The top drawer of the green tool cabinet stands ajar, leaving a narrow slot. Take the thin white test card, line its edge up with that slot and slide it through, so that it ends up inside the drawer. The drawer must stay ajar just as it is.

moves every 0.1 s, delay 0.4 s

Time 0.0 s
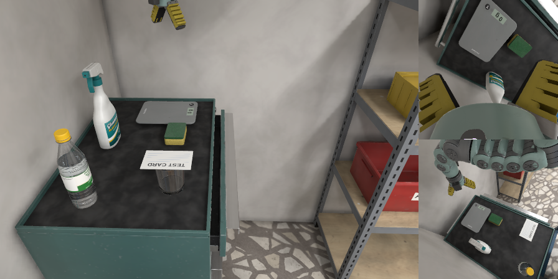C535 R466562496500600500568500427087e478508457

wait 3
Re496495500
hold
Re495493499
Re494492499
Re493490498
Re493490500
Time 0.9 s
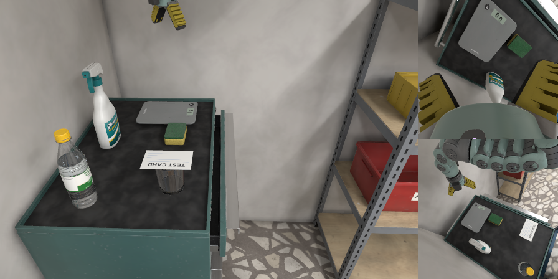C535 R466562495500600499568499427087e477507456

R499502498501500501460
R501508494504499502460e503510487
R502515490506498503460e511521479
R503514492508498504500e519524479
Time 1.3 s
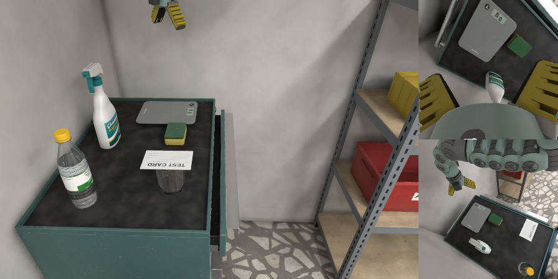C535 R467562495500600500568500427087e475504456

R503514492509497504460e530528480
R502512491510497504460e536527483
R502515487509497504500
R502516486509497505500
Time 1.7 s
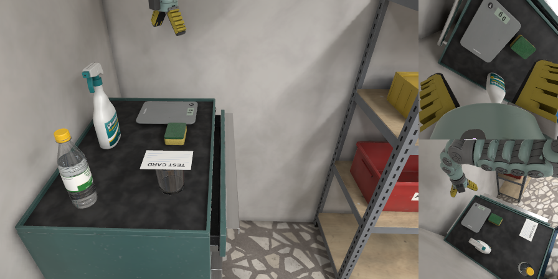C535 R467566493497600506569506428083e476507451

R503517485510496506500
R504520481512496507500
R506521478515495508500
R507521476516495509500
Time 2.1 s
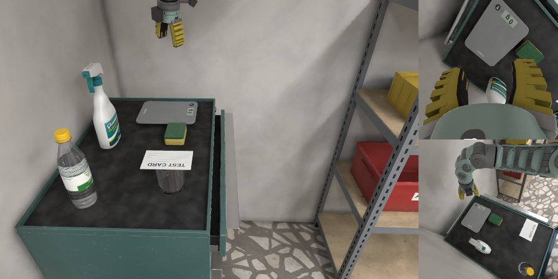C535 R468571489492598519572519433053e489518443

R507520475516495510500
R508519475516495511500
R509517475516494511500
R510514474515492512500
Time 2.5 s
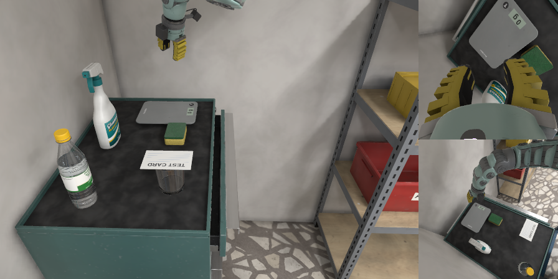C535 R469579480482591536573537443041e505525434

R510512474514491513500
R511512473513491513500
R512511472512490512500
R513509471509487511500
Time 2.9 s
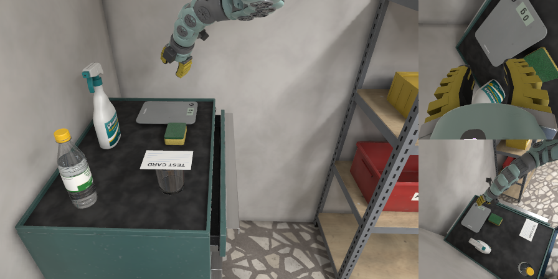C535 R472587469466578553571558460041e520531421

R514507471505485511500
R513506471503484511500
R513505472502483510500
R513504472501482508500
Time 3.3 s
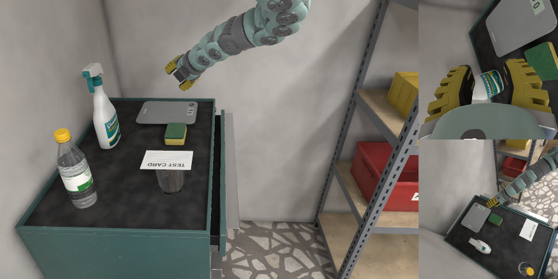C535 R476591457446560558563575481041e531539405

R514502474499482507500
R512501474498481507500
R513501474497481506500e512498508
R511500475496481506500e507501505
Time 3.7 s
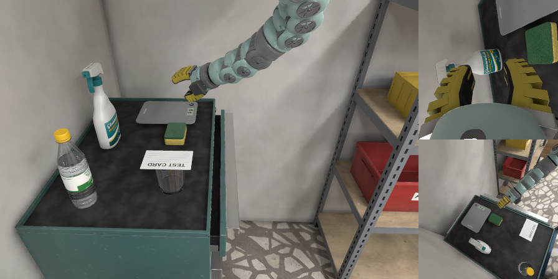C535 R482594445426549546554584498041e540539400

R511500475496481505500e504503504
R510500475496481505500e502504506
R509499475495481505500e499505508
R509499477495481504500
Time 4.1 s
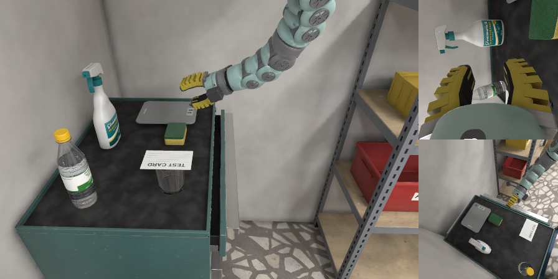C535 R487594434412543522545589509041e547538403

R508499477495481504500
R507499477495482504500
R505498478495482504500
R502498480494481504500
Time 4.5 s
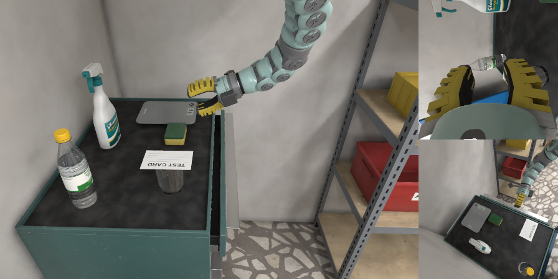C535 R491593423407536495536592514041e548539405

R500499481494481504500
R498499480494481504500
R499499483495483503500
R498499490497490502500
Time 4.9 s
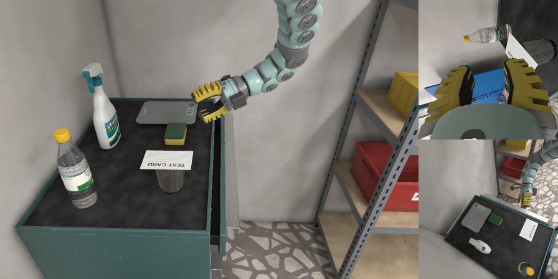C535 R494593414410530469527595515041e547541410

hold
hold
hold
hold
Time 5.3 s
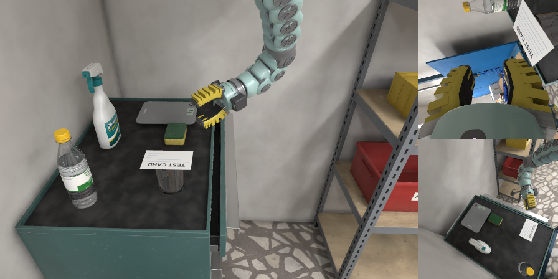C535 R494592406419523445519597513041e539544416

R500505500e500505500
R500512500e500512500
R500519500e498520500
R500525500e493525500
R500525500e494525500
R500522501e498522500
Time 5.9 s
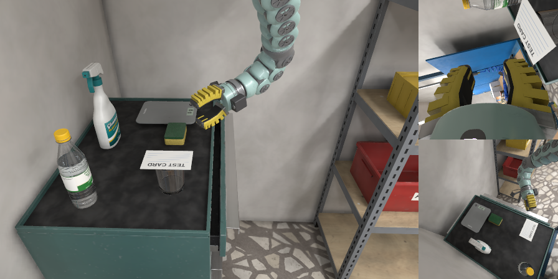C535 R494593406420522445518597513041e538545416

R499520500e499521500
R499519500e500520500
R500519500e501519500
R501520500e501520500
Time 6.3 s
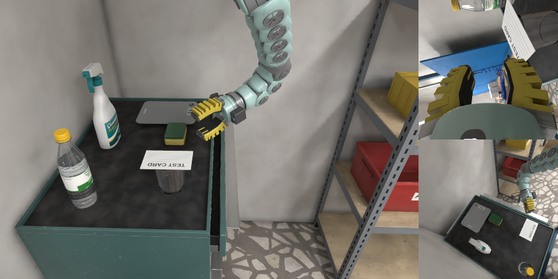C535 R494602406420523445519597513041e536555416

R500521500e500521500
R499520500e501520500
R500519500e504519500
R500515500e509515500
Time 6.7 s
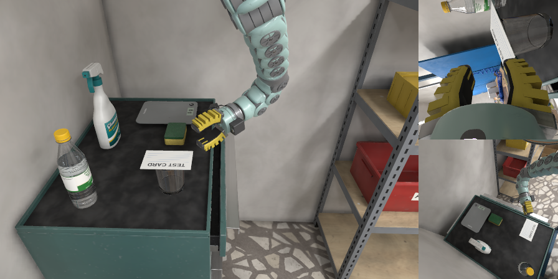C535 R494610406420522445518597513041e536563416

R500508500e508508500
Re504502500
R501500500
hold
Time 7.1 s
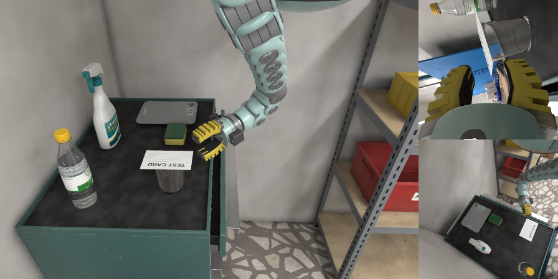C535 R494619406420522445518597513041e536571416

hold
hold
hold
hold
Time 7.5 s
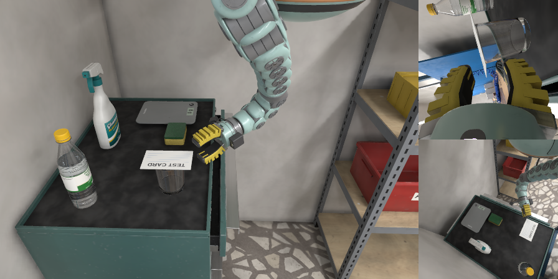C535 R494621406420522445518597513041e538573416

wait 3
R490500499
R480500497
R480499495500499500500
R488500495
R493500496
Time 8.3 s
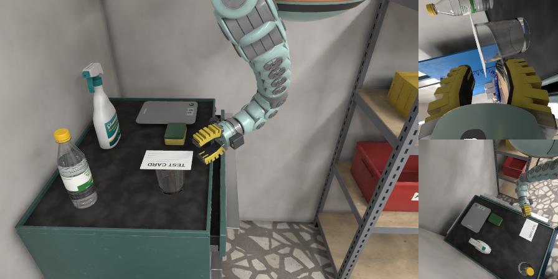C535 R494621406420523445519597513041e538573416

R496501497
R498500499
hold
hold
